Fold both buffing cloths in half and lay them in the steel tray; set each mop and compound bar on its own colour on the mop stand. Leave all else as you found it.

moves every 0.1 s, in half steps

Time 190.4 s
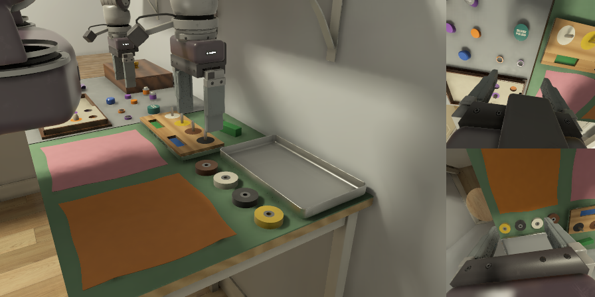C525 R485553395500600499449500586094e467430381 L423570519500600501551500414094e408454484

R498498498 L498498498
B495500500
B482500500
B469500500
B464500500
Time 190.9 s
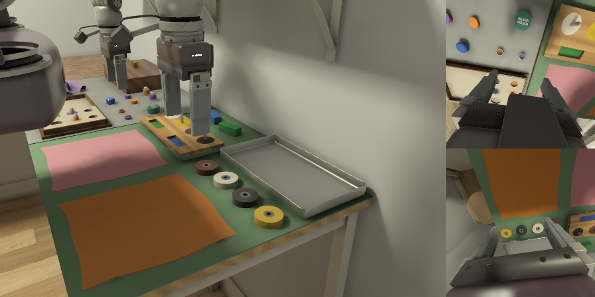C525 R478554391499600499449500586094e461430377 L415570515500600500551500414094e401454480

B471500501
B486500501
hold
hold
hold
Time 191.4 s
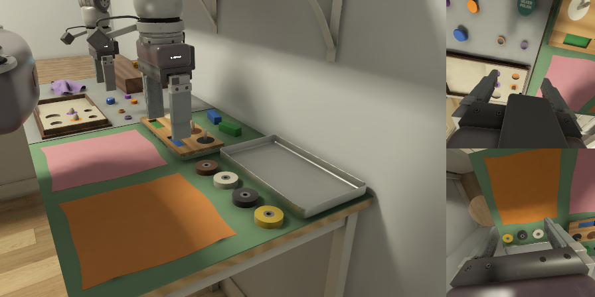C525 R473554388499600499449500586094e455430374 L411570513500600500551500414094e395454477

hold
hold
hold
hold
hold
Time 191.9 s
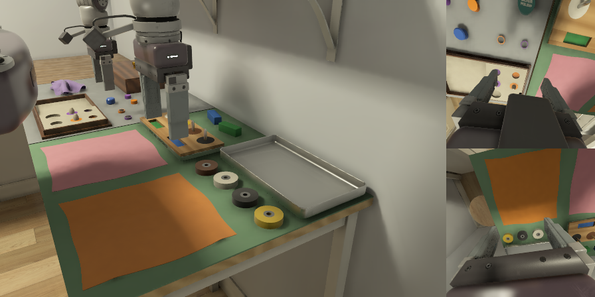C525 R472553388500600499449500586094e455430374 L410570512500600501551500414094e395454477

hold
R493500503500494500460 L500496492500506500460
R486500510500486500460 L497494485500514500460
R478500520500478500476 L498492479500524500464
R472502527500470500500 L499490473500530500500
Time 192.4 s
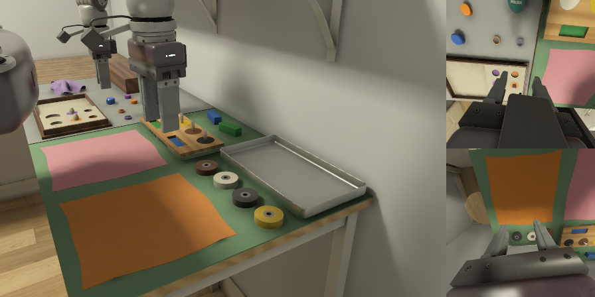C525 R469554391500600499438501579053e453430376 L410569509500600501540500408053e395453475

R470502529502466500500 L499490471500534500500
R470502531502466500500 L499490471500536500500
R470502531502466500500 L500490469500536500500
R468502531502466500500 L498490469500536500500
R468502531500466500500 L498490469498536500500
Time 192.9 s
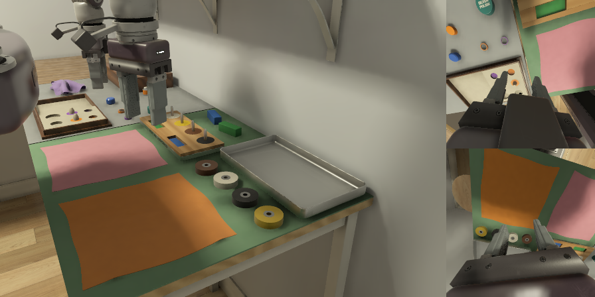C525 R461555400500600499416500555053e448431382 L410567501500600501507501400053e395449470

R470502531500466500500 L500490469498536500500
R470502531502466500500 L500490469500536500500
R470504531502468500500 L500490469500536500500
R470504531502468502500 L500488469500536500500
R468502531502466502500 L500488469500536500500
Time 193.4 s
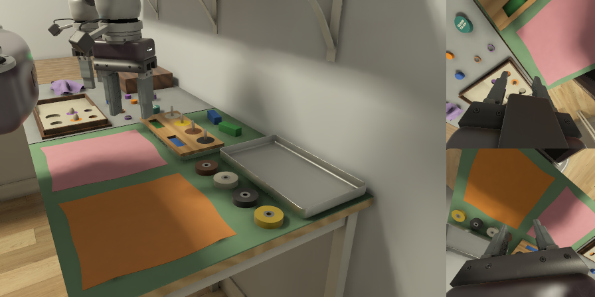C525 R453556409500600499403500525053e443433388 L410564493500600501472501404053e395445465

R468502531502466500500 L498490469498534500500
R470502531502466500500 L498490469498534500500
R470502531502466500500 L500490469500536500500
R470502531500466500500 L500490469500536500500
R470502531500466500500 L500490469500536500500
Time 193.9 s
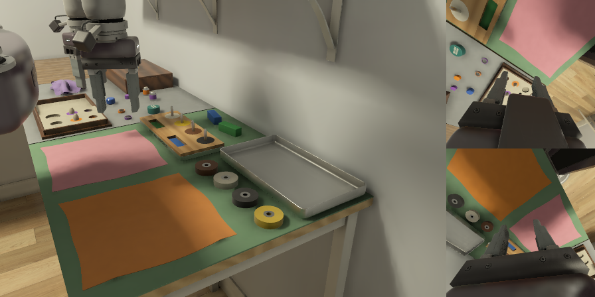C525 R445557418500600499400500493053e437435393 L410562485500600501441500419053e394442460

R470502531502466500500e490506510 L499490471500534500500e502486488
R470502531502466500500e483510515 L499490471498534500500e504484491
R470502531500466500500e483510517 L500490469498536500500e504484491
R470502529502468500500e490506508 L500490469500536500500e505484493
R472502527502470502500e492504500 L499490471500532500500e507484495
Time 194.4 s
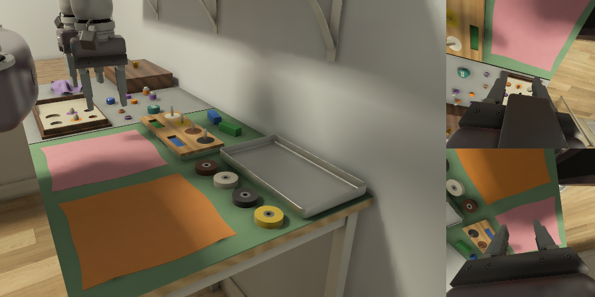C525 R437558427500600500407500462053e432437397 L410559478500600501418500443053e395438457

R478502520500476500500 L500492478500526500500e507488497
R483502515500482500500e493504507 L499494484498518500500e504492499
L500496490
L499498494500502500500
R500498498502500500500 L500498498
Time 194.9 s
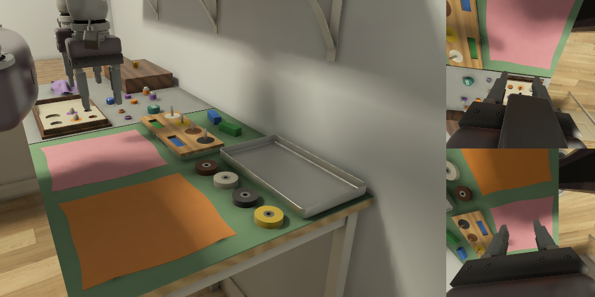C525 R434558430500600500412500452053e430439399 L410559475500600500412500453053e396436456

hold
hold
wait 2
L501498496
R499496496 L499496496
L499496496
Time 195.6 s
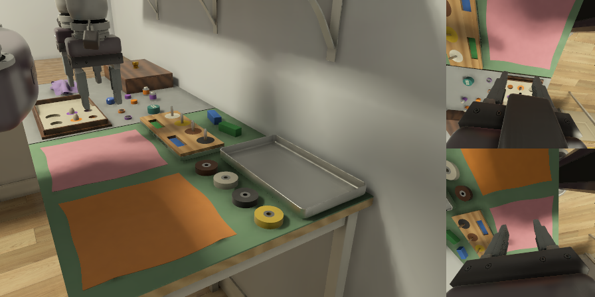C525 R434558430500600500412500452053e430439399 L410558475500600500412500452053e395436456

R501498496
hold
hold
R500502498 L500502498
R498512498e500512500 L500512498e502514500
R498524498e498526500 L500524498e500526500
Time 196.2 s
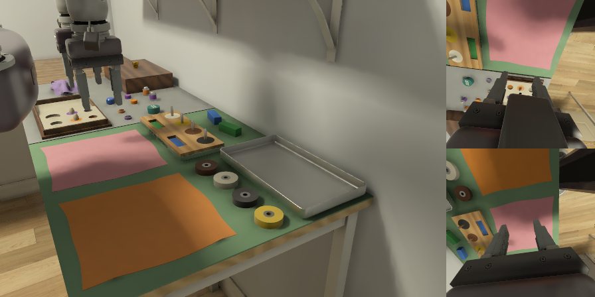C525 R434559430500600500412500452053e430440399 L410560475500600500412500452053e396437456

R500536498e500538500 L498536498e500538500
R500546498e501546504 L498546498e503546505
R500550498e501548506 L500548498e505548505
R500542498e500544502 L500542498e502544500
R500540498e500542500 L501542496e500542500
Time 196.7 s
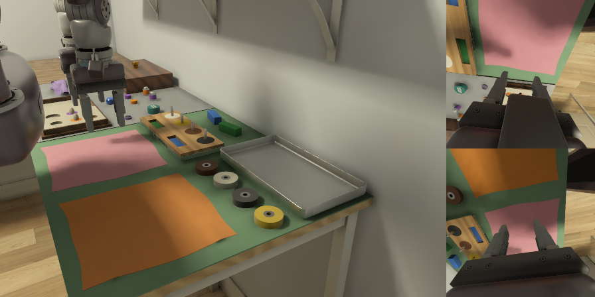C525 R434572430500600500412500452053e430452400 L410572475500600500412500452053e396449457

R498540498e500542500 L499540496e500542500
R498540498e500542500 L498538498e500540500
R500538498e500540498 L500538498e498540500
R500540498e500542500 L500540498e500542498
R500540498e500542500 L500538498e498542498
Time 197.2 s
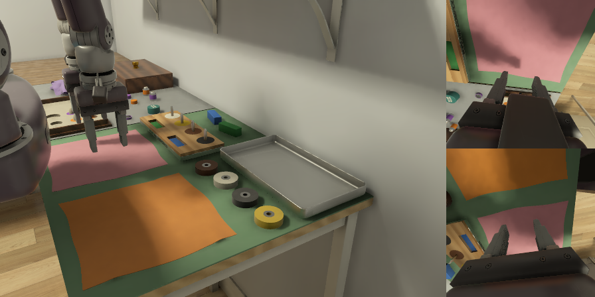C525 R434583430500600500412500452053e430463400 L410584475500600500412500452053e396460457

R498540498e500542500 L498538498e498540500
R498538498e498540498 L498538498e500540500
R500534498e499538496 L500534498e498538498
R500524498e500530492 L500524498e494530491
R500510498 L500512498
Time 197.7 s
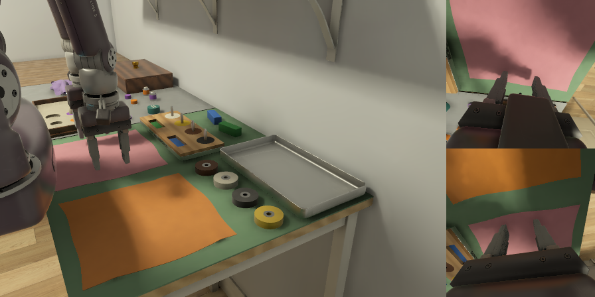C525 R434593430500600500412500452053e430473399 L410593475500600500412500452053e396470456

hold
hold
hold
hold
L498498498
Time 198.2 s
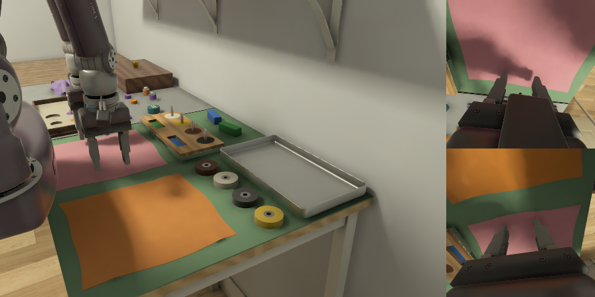C525 R434593430500600500412500452053e430474399 L410594475500600500412500452053e396471456

R499510496 L492506499
R497524493 L486518501500498500500
R497524493 L486518501
R499514496 L494510501
R500506498 L498504498
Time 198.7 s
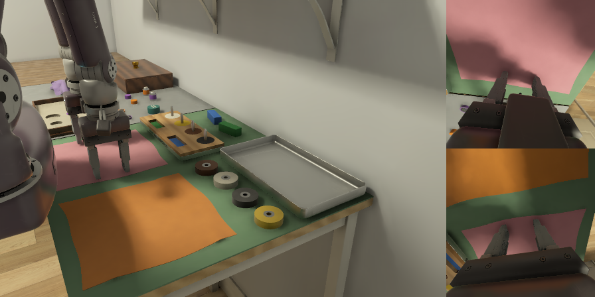C525 R434598429500600500412500452053e430477401 L408597476500600500413500452053e396473459

R500504498 L499504496
R500504498 L501504496
R500504498 L500504498
R500506498 L500506498
hold
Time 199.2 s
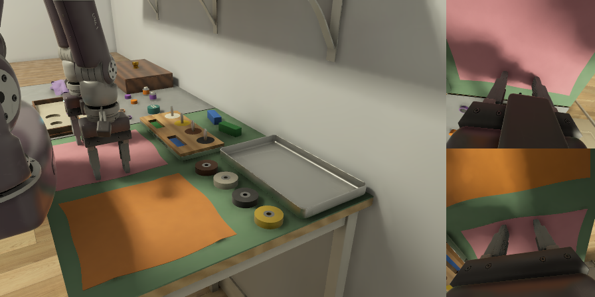C525 R434598429500600500412500452053e430477401 L408598475500600501413501451053e396474459

L500504498500500502500
R500504498
hold
R500504498500500500494 L500504498498500500493
hold
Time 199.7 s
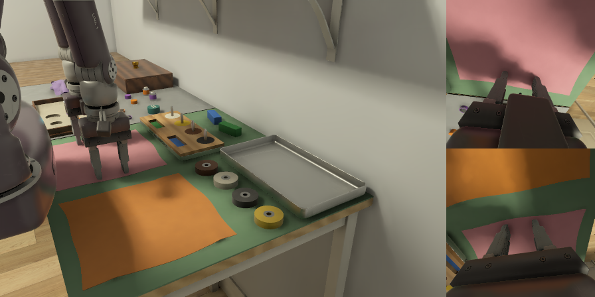C525 R434598429500600500412500452047e430477401 L408598475500600501413501451053e396474459

R500506498500500500493 L500504498500500502490
hold
R500504498500500500492
hold
R500504498500500500493 L498504498498498502490
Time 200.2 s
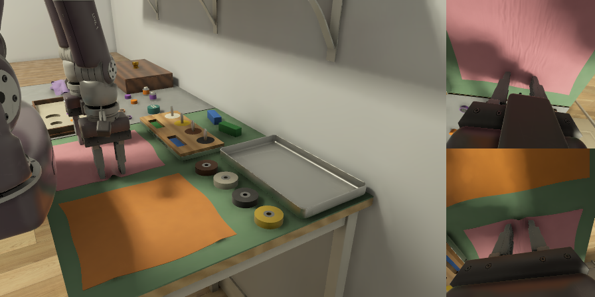C525 R434598429500600500412500452027e430477401 L408598476500600501413501451034e396474459

L498504498498498502490
R500506498500502500493 L498504498500498500490
L498504498500500500490
R500504498500500500493 L496504497498500502490
hold
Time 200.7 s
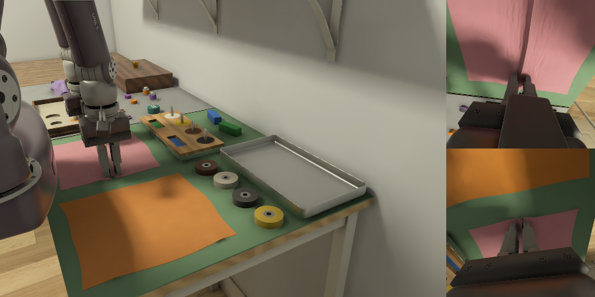C525 R434598429500600500412500452014e430477402 L408598476500600500413500450015e396474459

R500506498500502500494 L498506498500498502493
hold
R500504498500500500495 L498504498500500500495
hold
R500504498502502500500
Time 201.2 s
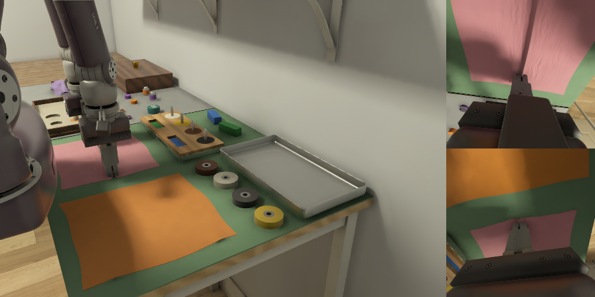C525 R434598429500600500412500453002e430477402 L408598476500600501414501450002e396474459

hold
R500506498500500500500
L498506498
hold
hold
R500484498 L498484498
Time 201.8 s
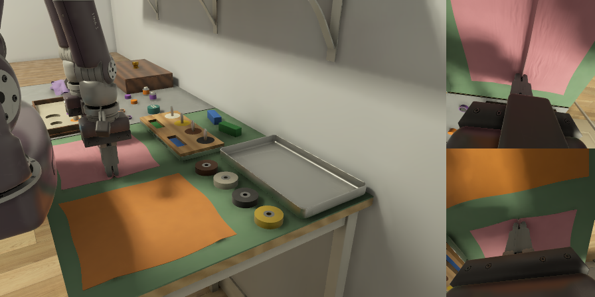C525 R434598429500600500411500454002e430477401 L408598476500600501414501450002e396474459

R500460498 L498460498
R498428498 L500428498
R499404496 L501404496
R501392496 L501390496
R505392495 L505392495
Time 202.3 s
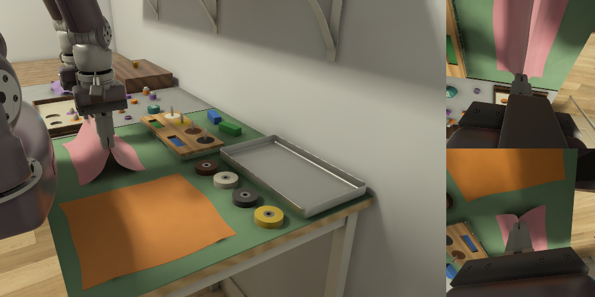C525 R434578429500600501411501454002e428464389 L408578475500600501414501450002e387461446

R526402482500500500500 L525404484498498500500
R551420469501498496500 L549420468500498498500
R574452453501498494500 L572450454503500496500
R590480444501498492500 L588480445503500493500
R599494441504498491500 L595494440502500490500
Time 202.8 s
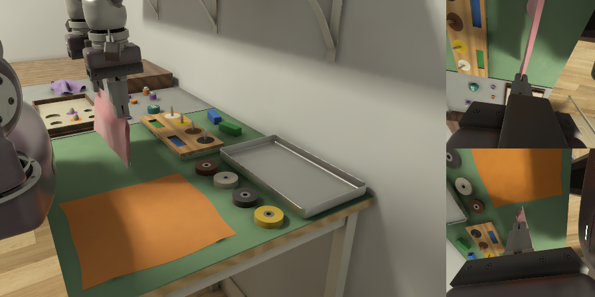C525 R449561420503600503412504452002e431455371 L422561467503600504414504449002e381455434

R599498441504498489500 L595498440502500490500
R595498438502498488500 L595498440504500491500
R595498438502498488500 L593498438504500491500
R597498439502498488500 L593498440502500490500
R599498439502498488500 L595500440502500490500
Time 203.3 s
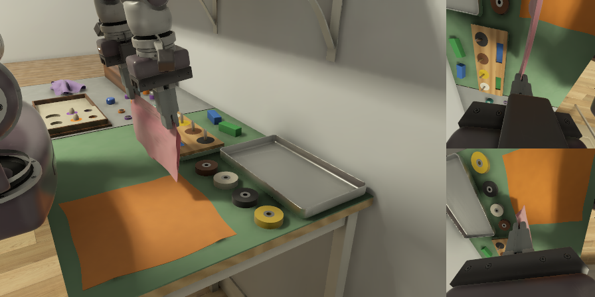C525 R474560405510599508414513451002e436454363 L448560451510599507415512449002e392457434

R602498446502498488500 L597500447504500491500
R605498452504500489500 L600500454504500489500
R610500466507500485500 L606502469507500483500
R614502481508500477500 L611502484510500478500
R615502497511500472500 L614504501515500474500
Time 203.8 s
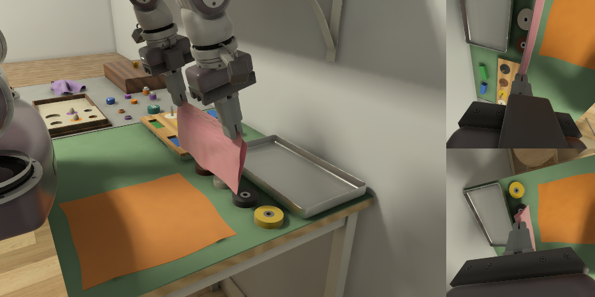C525 R503561395522597514417526451002e447457362 L476560441522597513417526450002e409463431

R616500510514500470500 L614504513517500473500
R616500520516502470500 L612504523518500471500
R613502527516502468500 L610504531518500469500
R610506533516502468500 L609506539518500471500
R606506540516500470500 L606508544515500472500
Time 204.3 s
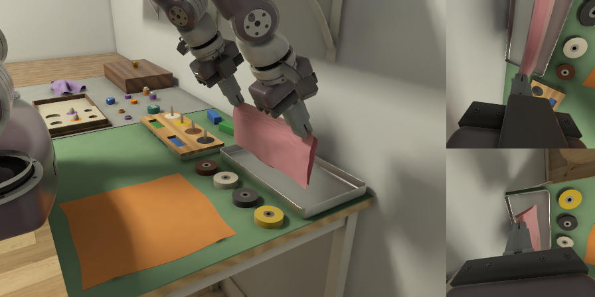C525 R534562401545585527427553457002e460466365 L507562447544585527427552456002e424474430

R601508545515500474500 L600512551515500472500
R592510550513502476500 L591512556515500474500
R573506542510502479500 L569510545512500480500
R550502528507502483500 L547506533509500485500
R524498513 L521502518
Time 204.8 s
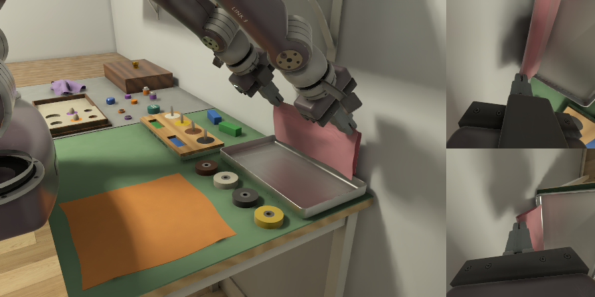C525 R556565413559572535438569463002e468484369 L529565459559573535438569462002e434488433

hold
R500498498500500498500 L497498504
hold
hold
hold
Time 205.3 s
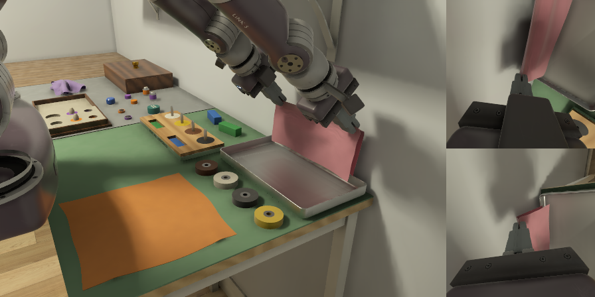C525 R557565413560571536439570464002e469485369 L530565459560572535439570463002e435489434

hold
hold
hold
hold
hold
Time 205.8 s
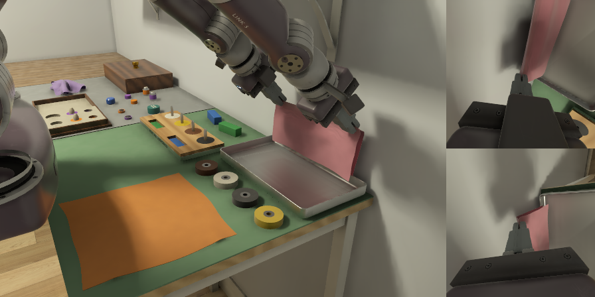C525 R557565413560571536439570464002e469485369 L530565459560572535439570463002e435489434

hold
hold
hold
hold
hold
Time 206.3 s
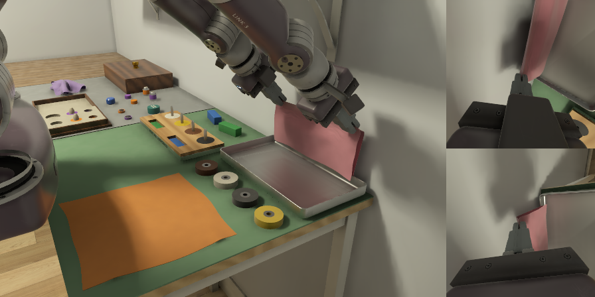C525 R557565413560571536439570464002e469485369 L530565459560572535439570463002e435489434

hold
hold
hold
hold
hold
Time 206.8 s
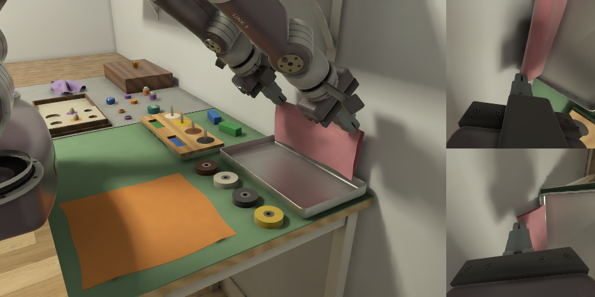C525 R557565413560571536439570464002e469485369 L530565459560572535439570463002e435489434

hold
hold
hold
hold
R496516497 L496516499
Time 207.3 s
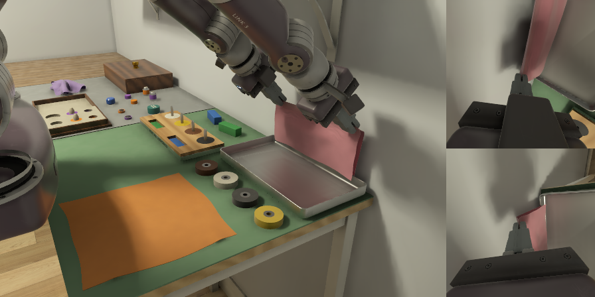C525 R557565413560571536439570464002e469485369 L530565459560572535439570463002e435489434

R492534499 L493534497
R481546492497500506500 L482546488499500504500
R467550482494500511500 L469550480494500511500
R456554475491500515500 L456554473491500515500
R450554472488502518500 L449556470488500518500
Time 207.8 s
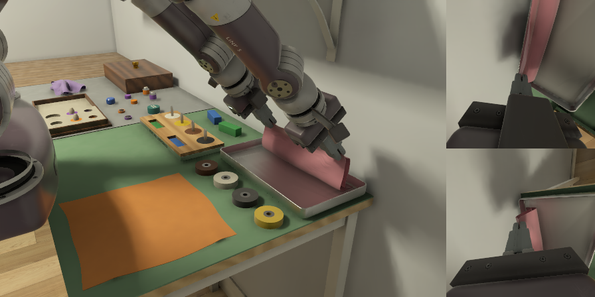C525 R549579409554578532433563460002e469490369 L523579455554578532433563460002e436493433

R447554470488500518500 L447554470488500520500
R447556470488500518500 L447554470488500520500
R449552470488500518500 L446550472488500518500
R452548473488500518500 L450544472489500516500
R459534478491500517500 L459534478491500515500
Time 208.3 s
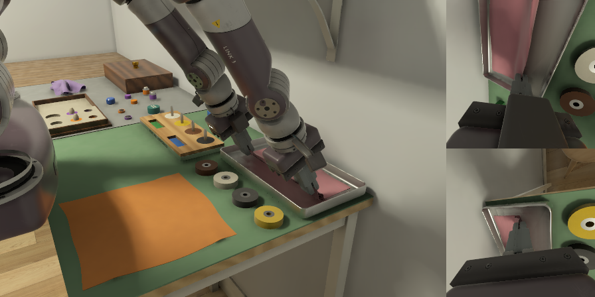C525 R536593402540589524424546455002e472488370 L509593447540589523424546454002e437493431

R468520484494500511500 L470520484493500513500
R482510488497500507500 L481510490
L491502496
hold
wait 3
R496498501 L498498502
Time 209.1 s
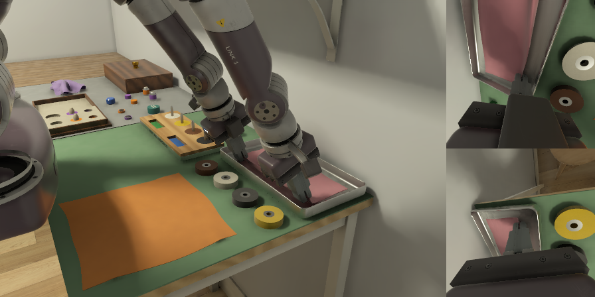C525 R533595400536591522422542454002e474487371 L507595445536591522422542453002e438493431

R495498503 L497498504
hold
hold
hold
R498496500500500498515 L496498499500500500515
hold
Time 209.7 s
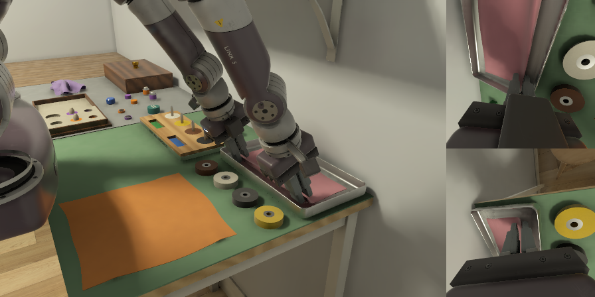C525 R533595400536591522422542454017e474486371 L507595445536591522422542453017e438492431

R498496500500500500500
R496494499 L498494500
R491480496 L491480496
R481460490 L481460490
R463438479 L465438481
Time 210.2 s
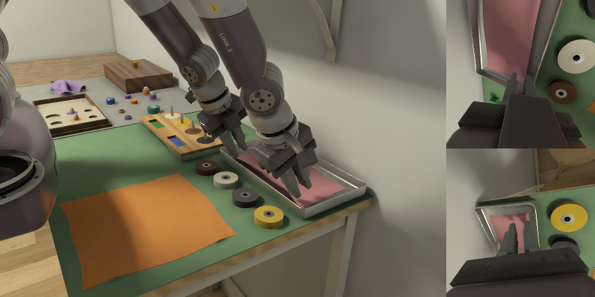C525 R530589399536591522422542454017e472482370 L504589444536591522422542453017e435489430

R447428470498500502500 L448426472497500504500
R427448458494500509500 L426446460494500509500
R410478449491500517536 L408474450491502517536
R402496445488502520500 L400494447490502521500
R399500444488502520500 L400500445488500518500
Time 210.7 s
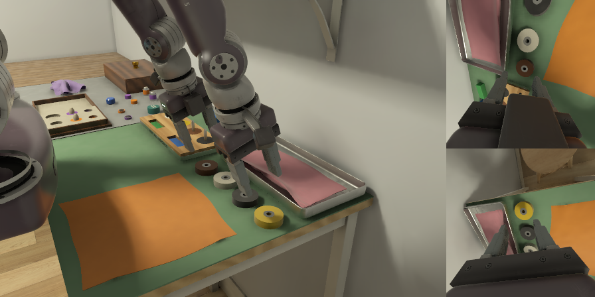C525 R509580386526595515417530452053e460467364 L482580431526595515418530451053e423474426

R397502442488500518500 L397500444488500518500
R397504440490500519500 L395500444488502520500
R401514443490502521500 L399510444488502520500
R404528445488502520500 L404526447488502520500
R415552452486500520500 L413548453488502520500
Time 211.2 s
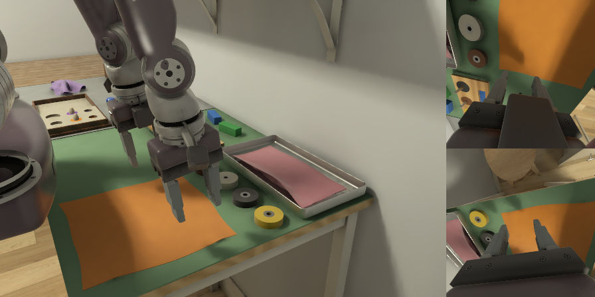C525 R482584371510599506414511451053e453462359 L456584417510599505414511450053e414468421

R428566458488500520500e563530520 L426562460488500520500e508512489
R447560470491500515500 L447558470491500517500e526532482
R463542481494500509500 L463544481494500511500e529524487
R479522490 L479522490
hold
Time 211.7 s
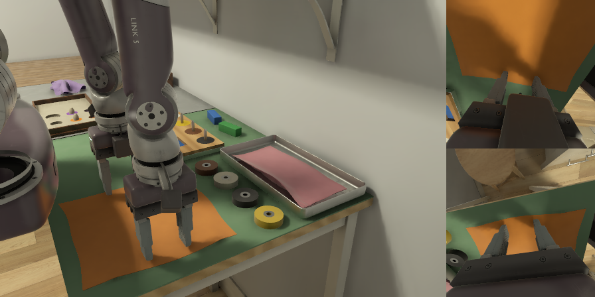C525 R472596365500600500413500451053e463469362 L446595411500600500413500450053e419474418

R496498499 L496498499
hold
hold
L500500500
R494502501500502500500 L502506500500502500500
R489506502500504500500 L502510498500504500500
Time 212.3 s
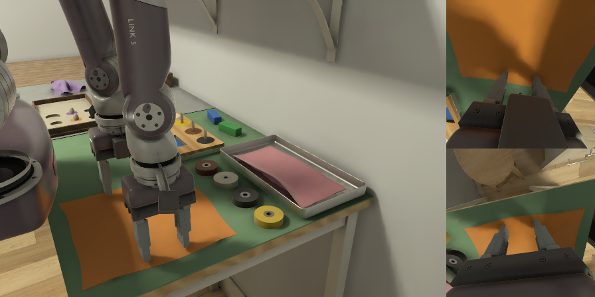C525 R471596365500600500413500451053e462470362 L446596411500600500413500451053e420474417

R492506500 L502508498
R496506499 L500506500
R500504500 L498506502
R498504502 L498506500
R498504502 L498504500
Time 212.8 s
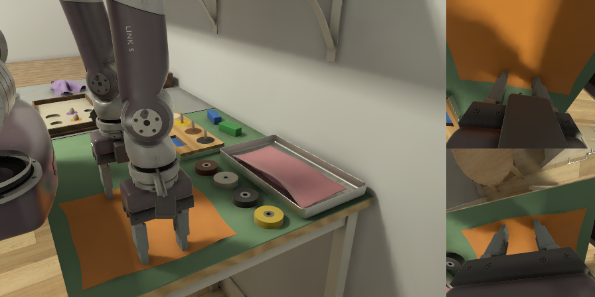C525 R471598365500600500412500452053e462472362 L446598411500600500413500451053e421476417

L498506500
R498504502
hold
R498502502 L498504500
hold
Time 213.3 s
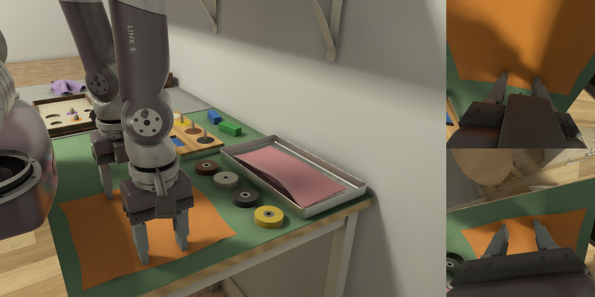C525 R471598365500600500412500452053e463472363 L446598411500600500413500451053e421476417

hold
R498500502500502500494 L498504500500502502493
hold
R502500502500500500492 L498504500500500502493
hold
